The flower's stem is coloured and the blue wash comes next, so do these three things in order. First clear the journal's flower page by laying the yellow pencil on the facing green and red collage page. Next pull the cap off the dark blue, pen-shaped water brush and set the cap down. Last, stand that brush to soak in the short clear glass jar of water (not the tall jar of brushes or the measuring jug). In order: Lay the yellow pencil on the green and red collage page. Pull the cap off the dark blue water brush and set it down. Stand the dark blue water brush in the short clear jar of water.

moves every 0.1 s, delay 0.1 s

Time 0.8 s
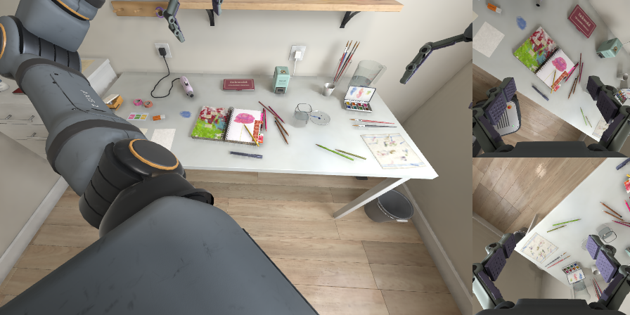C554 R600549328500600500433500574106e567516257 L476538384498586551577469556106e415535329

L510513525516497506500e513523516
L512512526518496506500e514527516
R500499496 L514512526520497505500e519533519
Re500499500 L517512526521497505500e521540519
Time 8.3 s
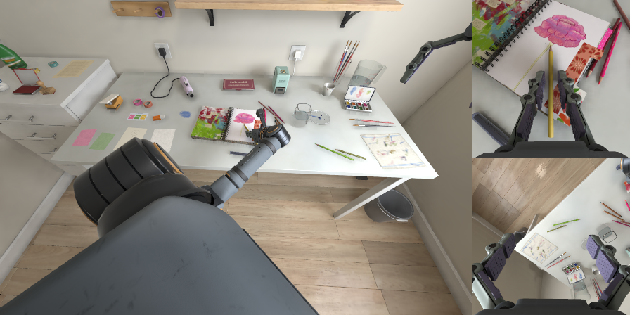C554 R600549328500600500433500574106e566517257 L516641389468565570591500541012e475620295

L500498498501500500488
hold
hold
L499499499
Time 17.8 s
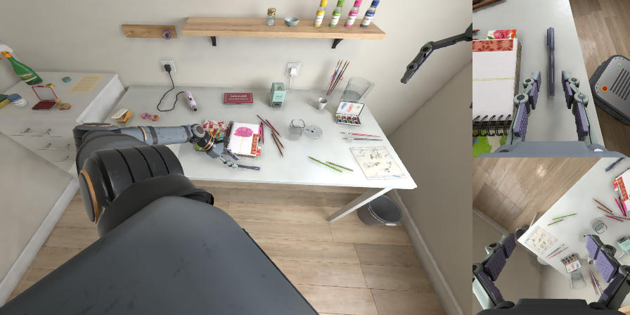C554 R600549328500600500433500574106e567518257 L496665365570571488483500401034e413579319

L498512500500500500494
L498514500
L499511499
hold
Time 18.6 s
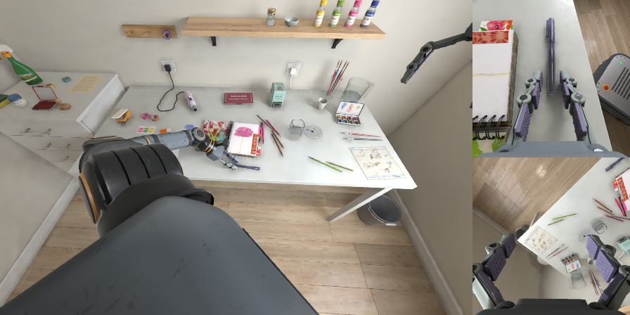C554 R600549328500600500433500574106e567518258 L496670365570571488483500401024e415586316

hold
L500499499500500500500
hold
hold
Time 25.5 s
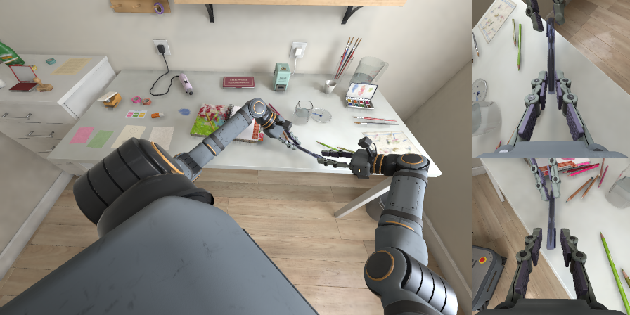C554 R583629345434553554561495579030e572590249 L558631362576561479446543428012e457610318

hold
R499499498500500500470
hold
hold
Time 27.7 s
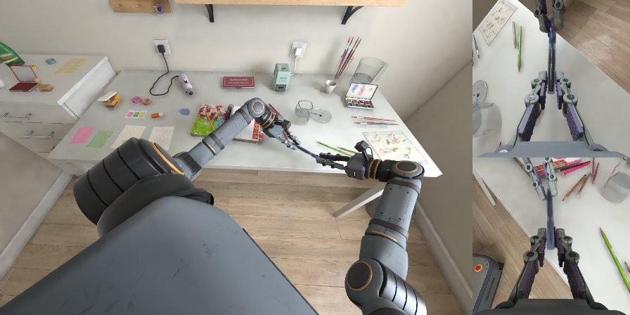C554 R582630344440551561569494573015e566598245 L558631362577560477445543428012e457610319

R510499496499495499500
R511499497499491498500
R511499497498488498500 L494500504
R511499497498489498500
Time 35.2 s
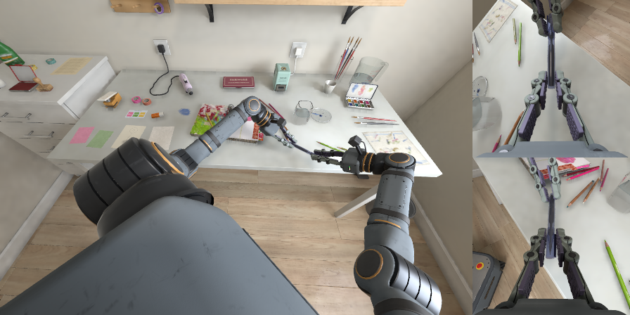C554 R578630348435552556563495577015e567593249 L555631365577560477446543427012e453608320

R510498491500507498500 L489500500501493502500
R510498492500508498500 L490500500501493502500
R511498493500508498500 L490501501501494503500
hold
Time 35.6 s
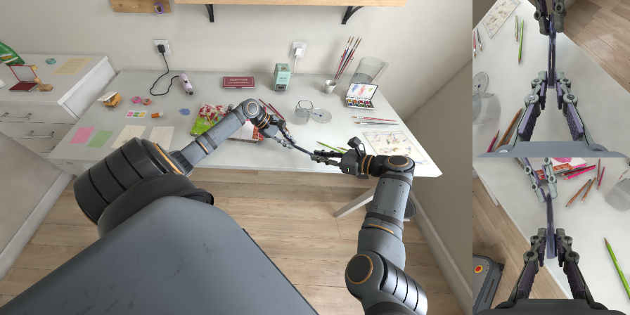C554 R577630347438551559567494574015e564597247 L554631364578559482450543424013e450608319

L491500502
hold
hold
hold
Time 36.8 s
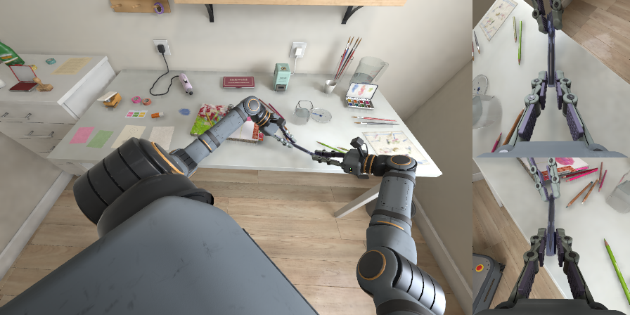C554 R579630347433548557563495578015e570591249 L555631365577560477445543428012e454608320

hold
hold
hold
R508498493500500499500
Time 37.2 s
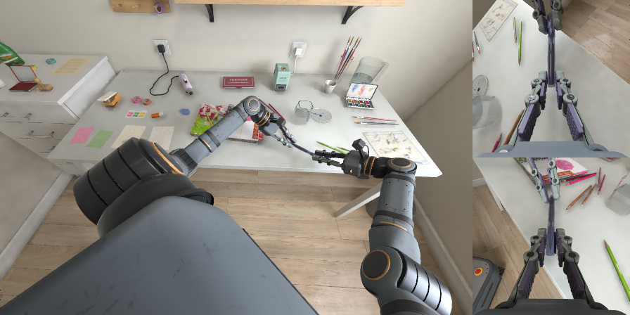C554 R579630347432545558563495578015e571591249 L555631365577560477446543428012e454608321

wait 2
L498500501
R507499493499500498500 L501499498
L503499496
R505498494499500498500 L504498495501499502514
L503498496
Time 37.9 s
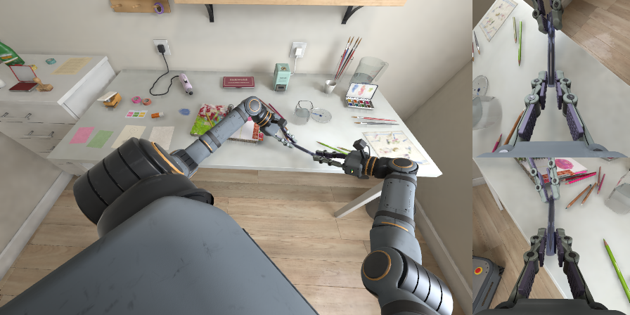C554 R580630347432546558563495578015e571591249 L556631365577560478446543428012e455608320

hold
L501498498
L502499498
L507502495
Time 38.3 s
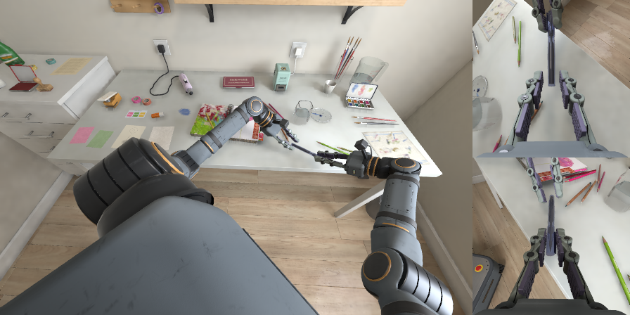C554 R581630346433547557563495578015e571591248 L556631364576561479445542428026e456609320

L513505492
L516506491
L515505491
L510503493
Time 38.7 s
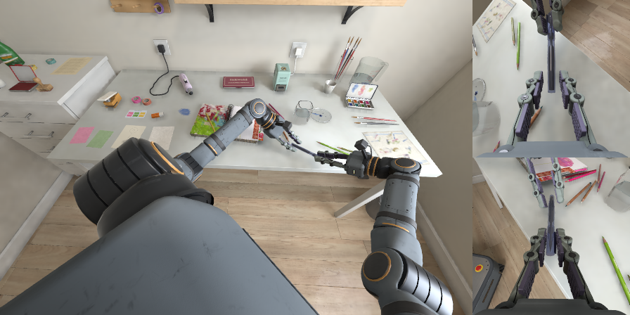C554 R581630346433547557563495578015e571591248 L560633362576561478445542428026e460611317

L505501496
hold
L500499499501500500474
hold
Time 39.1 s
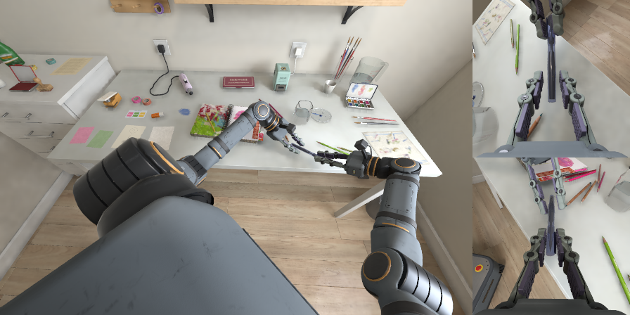C554 R581630346433547557563495578015e571591248 L562633361576561479445542428026e462611317

hold
hold
hold
hold
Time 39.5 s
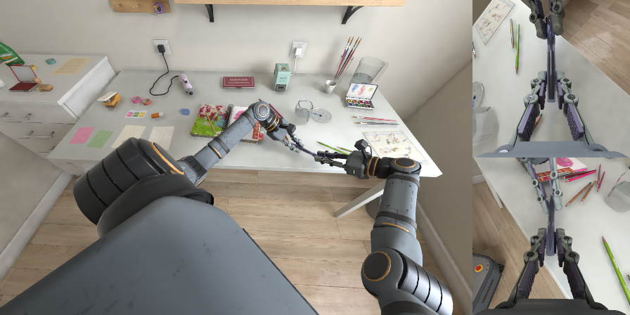C554 R581630346433547557563494578015e571591248 L562633361576562479445543428013e462612316

hold
hold
R503498494 L496499502
R507498491 L492499506
R512498488 L488500509
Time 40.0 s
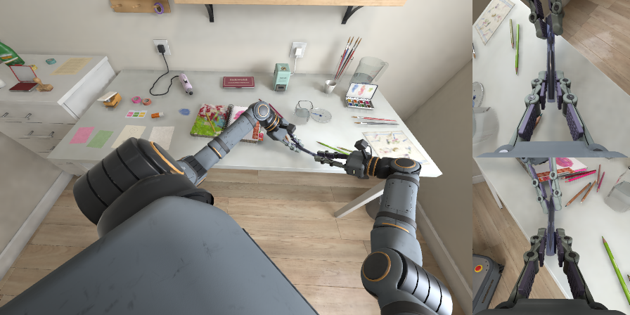C554 R580630346433547558563494578015e571592248 L562633361576561478445543428012e461611317

R516497485 L484501513
R518498484 L484501513
hold
hold
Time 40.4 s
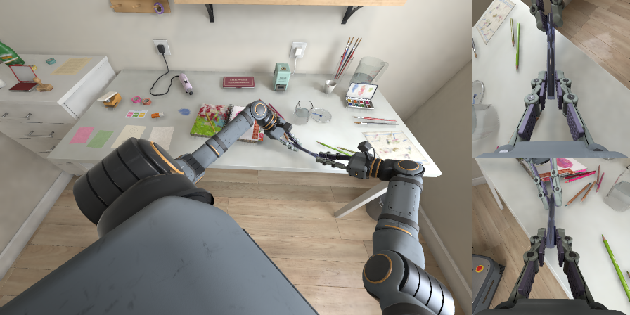C554 R582630344432546558563495578016e572592247 L560634363576560477445543428012e459610318

hold
hold
R504499496
R500499499
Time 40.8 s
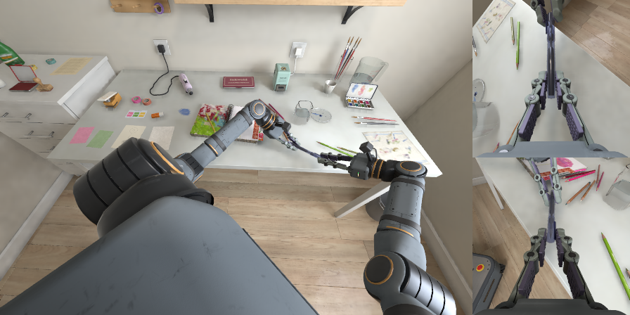C554 R583630344432546558563495578015e572592247 L559634364576561478445543428012e459610318

R497499501
R496499502500500498514
R497499501500500499513
hold
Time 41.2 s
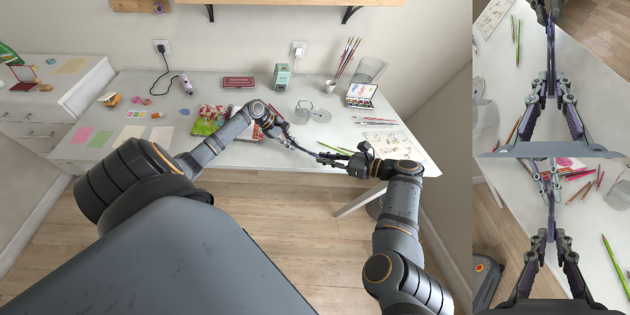C554 R582630345433547558563495578016e571592247 L558634365576561479445543428012e458610319

hold
R498498499 L500499499499500501500
R496499502499500498500 L500499499494501504500
R493499504498500497500 L500499499489501509500
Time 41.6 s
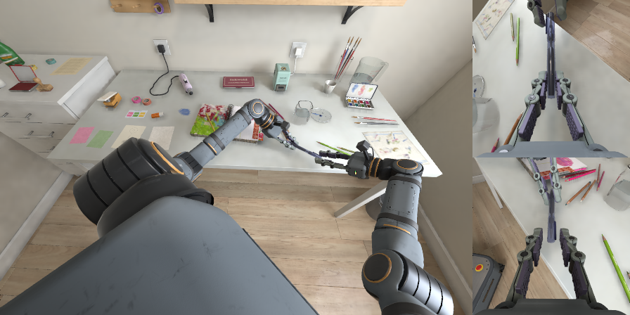C554 R581630345433547557563495578028e571592248 L558634365576562479445542428012e458610319

R491500507497501496500 L500499499485502513500
R490501507497501496500 L501498499483502515500
R489501507497501496500 L501498499483502515500
R490501506498501497500 L500498499484502514500
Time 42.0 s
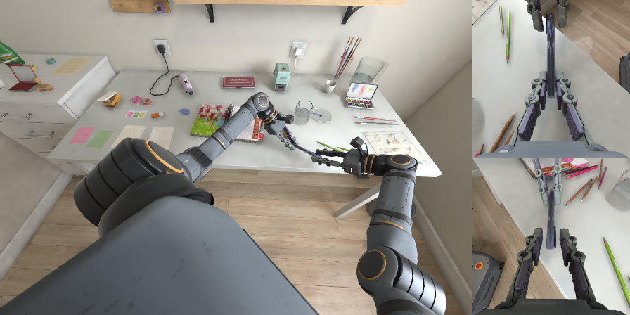C554 R578631348436552556563494577028e568591250 L558634365565567464439519423012e469607323

hold
R496499501499500499500 L500498498494501505500
R498498499 L500498498
R499498498500500499472
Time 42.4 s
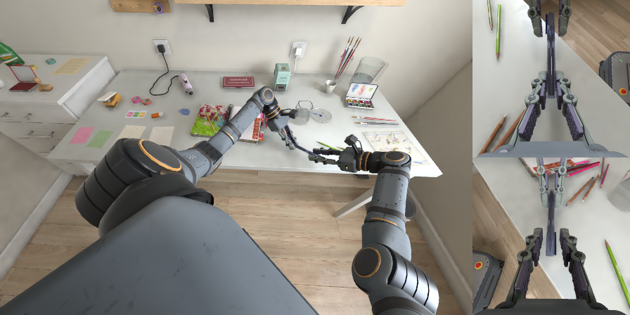C554 R577631350437554556563495577028e567591250 L558634365559568457437506423012e474604325

hold
hold
hold
hold
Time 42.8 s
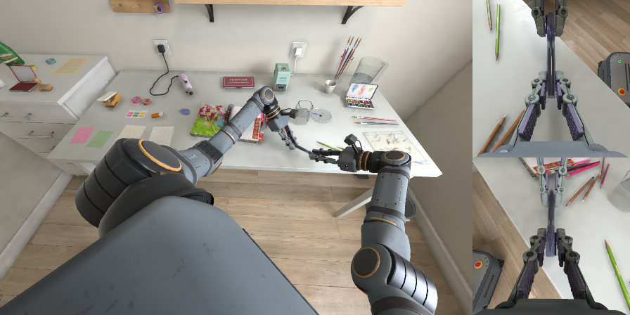C554 R577631349437554556563494577016e567591250 L558634365559568457437506423012e475604325

hold
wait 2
R502498497500502500500 L497499500500496500500
R504498495500503500500 L494499500499492500500
R504498494501505500500 L492499501499489501500
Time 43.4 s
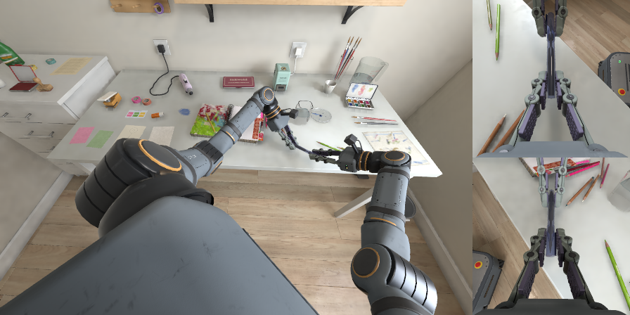C554 R577631349437554556564494577015e567592250 L558634365559568457437506422012e474604325

R506498493501506500500 L491499502499487501500
R507498493501507500500 L491500503499486501500
R509498493500507500500 L491500503499485501500
R510498493500507499500 L491501504
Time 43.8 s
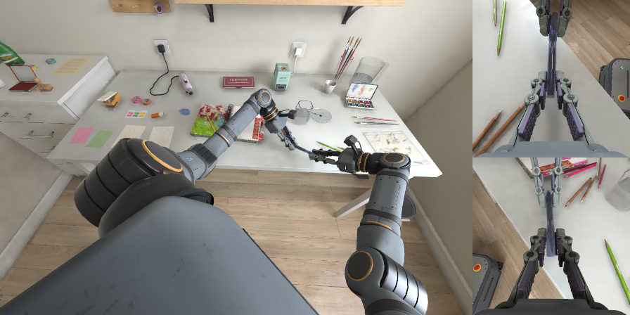C554 R576631349439553559566494575015e564595248 L557634364564567463446505416014e468607323

R511498493 L491501505500491502500
R512499493
L492500505
hold
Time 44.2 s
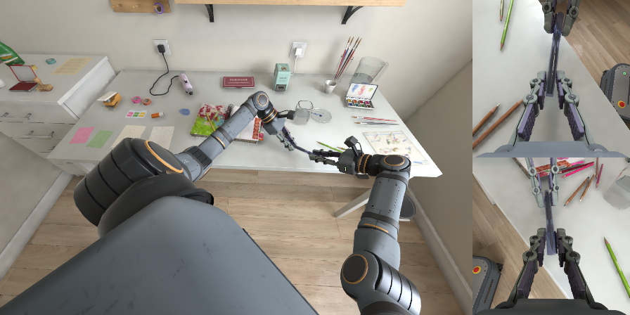C554 R577631348440553560568494573017e564597248 L556634364566567466451504413015e465607323

R509498495
hold
hold
R503499496499500500500 L499498503501501500500
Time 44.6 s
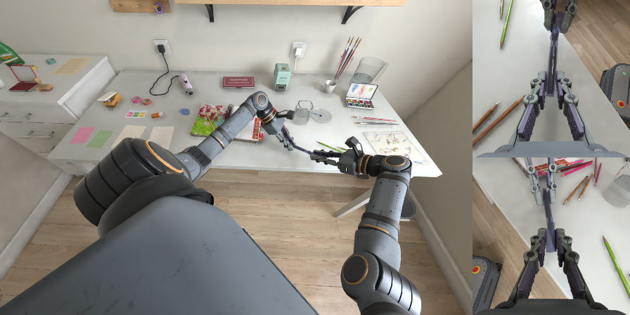C554 R579631348442554561569493572015e564597247 L555634365566568467452503412013e464607323

R499500498499497500500 L503498503502507500500
R498500499499494500500 L505498504502513500500
R497499499499492500500 L506498504502517500500
R498499498499491501500 L505498503502518499500
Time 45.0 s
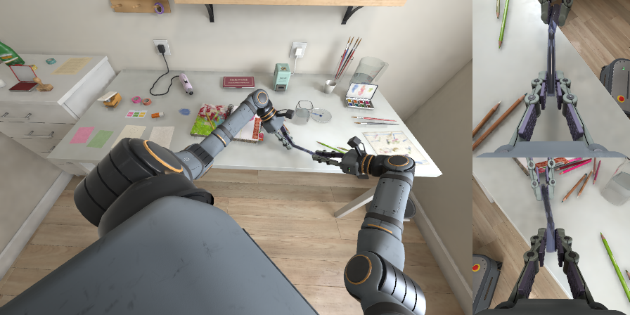C554 R579631348441554560568493573015e565595248 L555634366563568463446504416012e468606324

R499498497499492500500 L505497502503519499500
R501498496499494500500 L503497503503517499500
R501497496500495500500 L502498503502516500500
R502498496500497500500 L499498502501512500500
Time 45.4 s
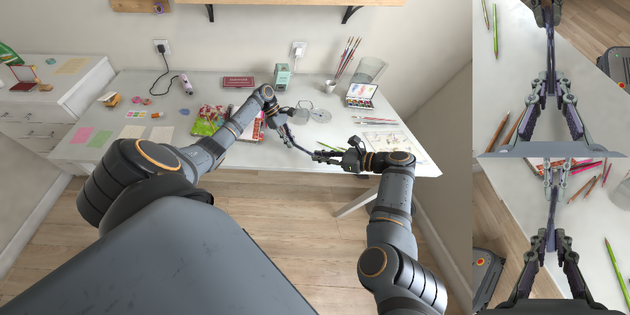C554 R578631348435554553560495580015e570588251 L557634368554569452429507430012e480600329

R503498496 L498499501501509500500
hold
L496498499
hold
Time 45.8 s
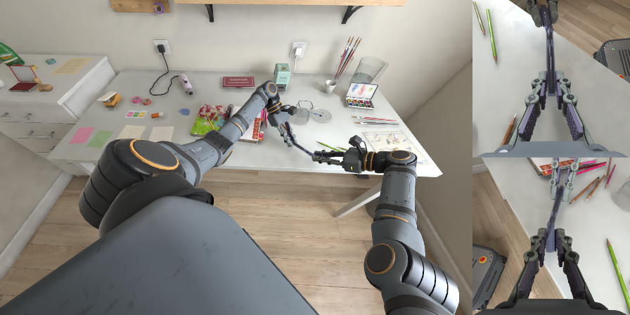C554 R579631347433554551558495581015e571587251 L557634369551569449424508435012e482597330

hold
hold
hold
R504498496501504499500 L495499500499498500500
R507497493501507499500 L491500502499494500500
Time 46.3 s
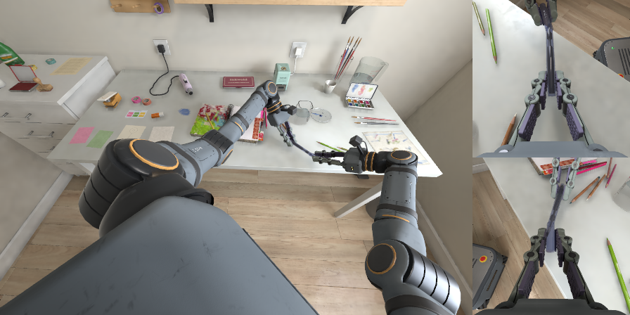C554 R579631347433554551558495581015e571587251 L557634369551569449424508435012e482597330

R511497488501508499500 L486501506499492501500
R513496487501507500500 L485499510500492500500
R519497491499507499500 L491490520506493498500
R525498499497509498500 L500479529514494496500
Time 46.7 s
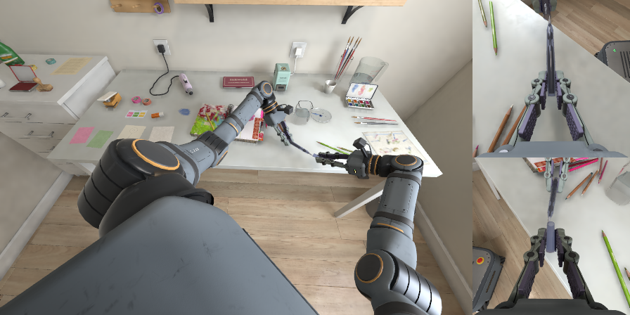C554 R583630344438555557565494576015e569595247 L553634372555569453429508430012e477599331

R528500510494512496500 L513463538526494494500
R527502518492516495500 L524450541535493493500
R524505521490519495500 L530443539542494494500
R521507520490521496500 L531444533546495496500
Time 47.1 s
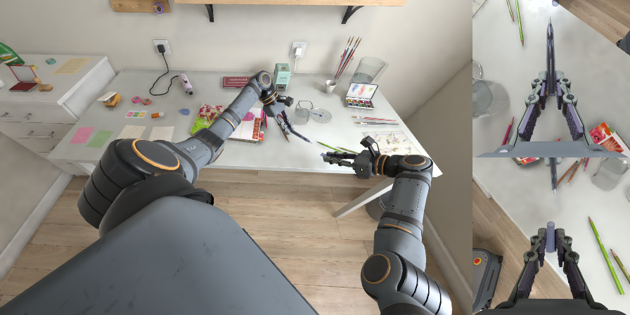C554 R591631348448561560574497567015e572590249 L557623384561576477435531431012e476597332

R518507518489521496500 L528451526547496501500
R516507515488520495500 L524459520545496507500
R512511511489517495500 L519463517541495512500
R507517506491513495500 L516463516538495515500
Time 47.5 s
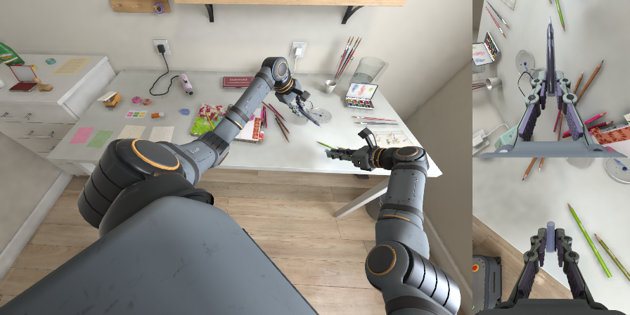C554 R597634354465570562587501549015e571585252 L566609393559578519436560452012e484600328

R504520502 L514458515535494518500
R501518499497504498516 L514452513532494520500
R500512498 L513447511529493523500
R500503498 L512447509527493526500
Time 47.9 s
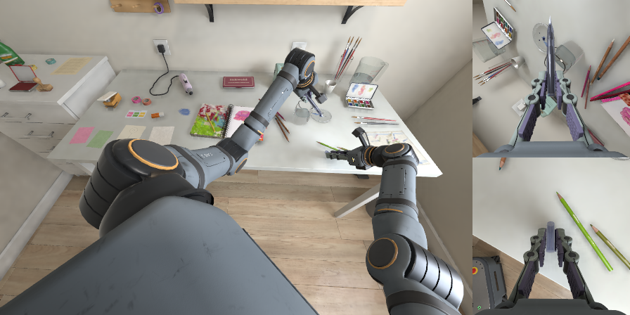C554 R599640355472575559591501541015e571583253 L571596399542575551426561471012e500597321

R499494498 L511453508526493530500
R500482498 L510463508524493534500
R503469495 L509479509523494537500
R508459491501499500500 L509494509522496538500
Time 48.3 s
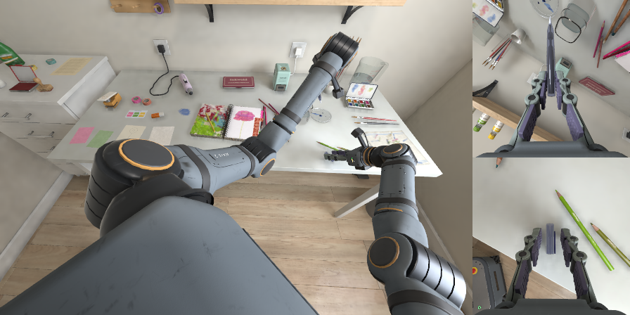C554 R599638355473576559591501541031e570584253 L574582403514567573411541480012e516587315

R510460482 L508508506517498532500
R510465474500499500500 L507516503512500523500
R508471470 L504514501507501513500
R506476470500500500500
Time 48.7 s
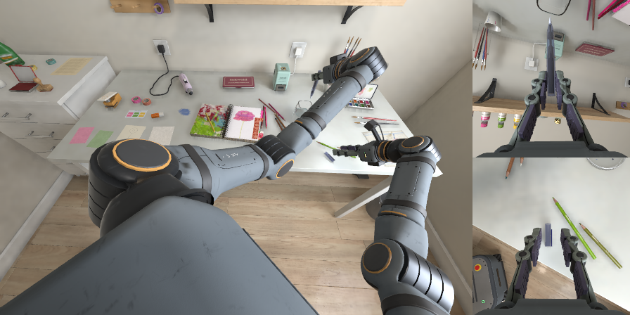C554 R602627351473575560591500541031e569588251 L576584405492555583403514482012e521584312

R503484478
R501491487
hold
hold
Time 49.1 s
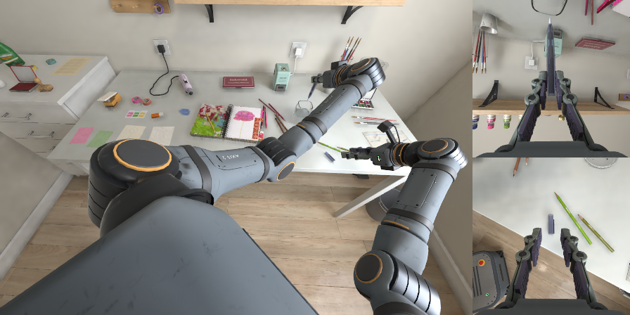C554 R604621344473575560591500541031e568594248 L577586406490551585402510483012e521585311

hold
hold
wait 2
R500499500
L498499499
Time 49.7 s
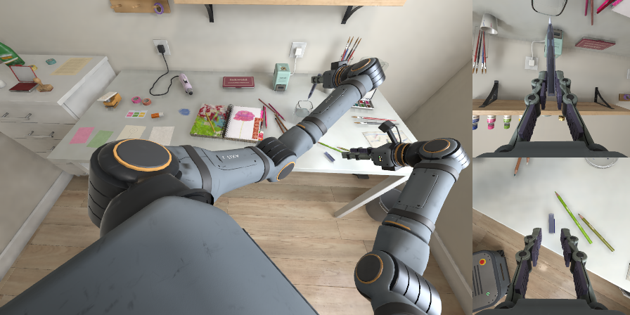C554 R604621344472575560591501541031e568594248 L577586406490552585402510483012e521585311

hold
hold
hold
hold
L500510501
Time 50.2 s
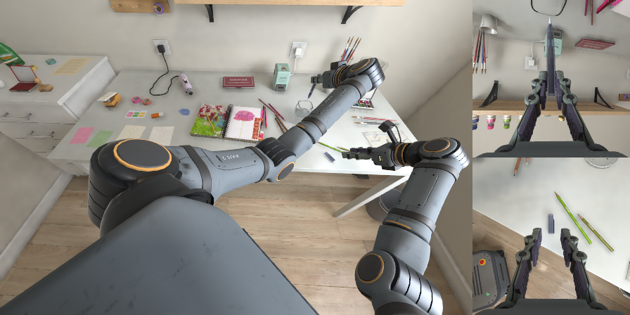C554 R604621344473575560591500541031e569593248 L576586406490552585402510483012e521585311

L501523503
L502538506
L502545507
L502547507
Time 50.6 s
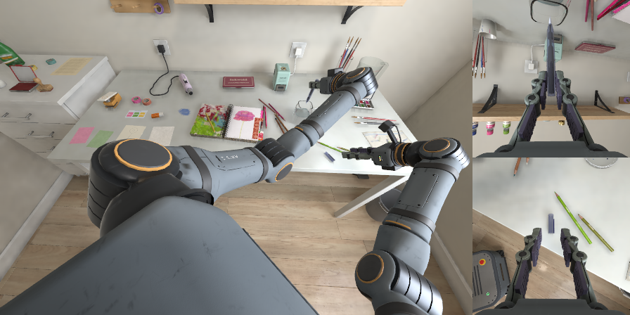C554 R604621344473575560591500541031e569593248 L577594407490552585402510482012e520586311

L501544507
L501538506
L501532505
L501525503
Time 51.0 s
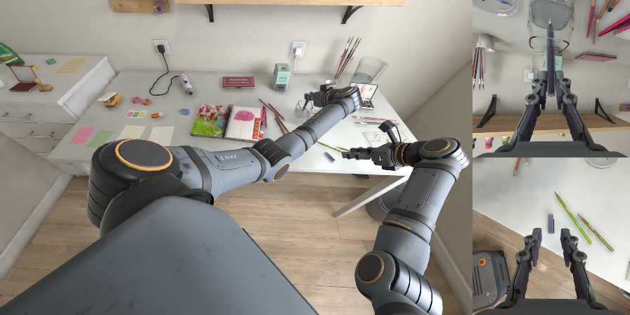C554 R604621344473575560591500541031e568593248 L578610410490551585402509482012e519587312

L501518502500501500518
R499498499 L500511500
hold
L499501499500500500500
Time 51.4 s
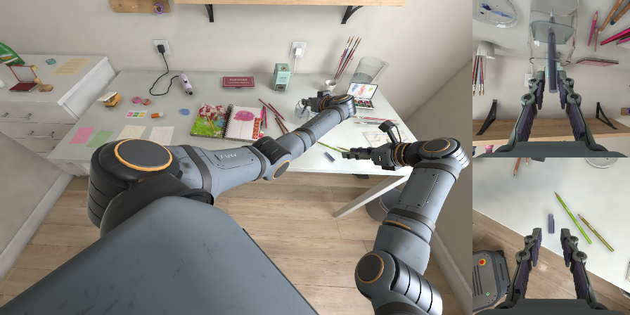C554 R604621344473575560591501541031e568593248 L578615411490551585402509483026e519586313

hold
R499499499
hold
hold
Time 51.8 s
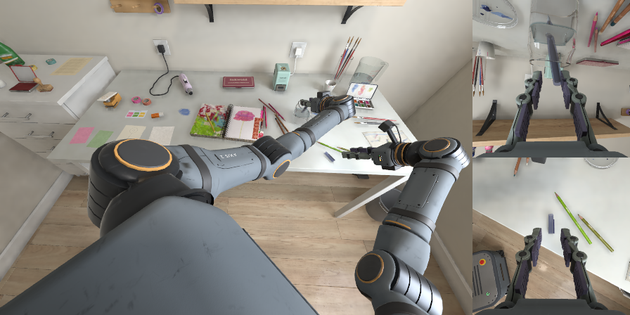C554 R604621344473575560591500541031e568593248 L578615411490551585402509483030e519586313

L499490498
L499480497500500500507
L500466494499500500500
L501457489499499500524
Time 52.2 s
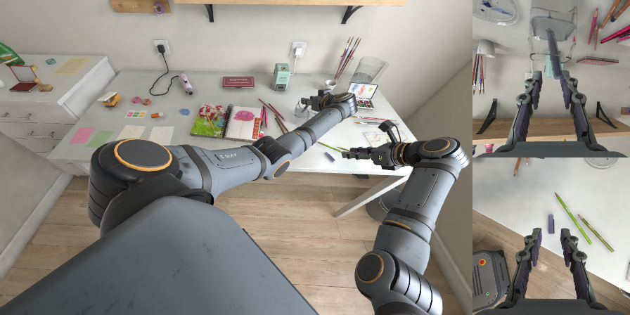C554 R604621344472575560591501541031e568593248 L579611411490552585402509483031e519586313

L502453477
L503454465501500500531
L503460461
L502467464
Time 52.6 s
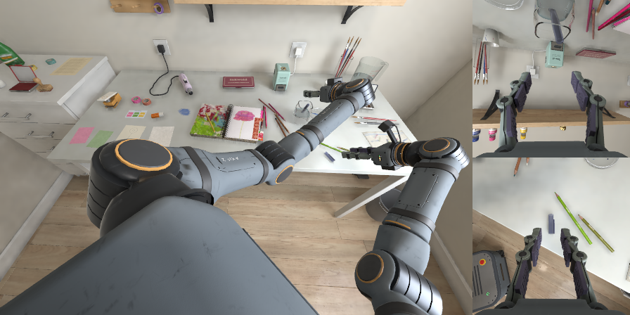C554 R604621344472575560591501541031e568593248 L580596402491552585402510483070e521588307

L500479475
hold
hold
L499498498
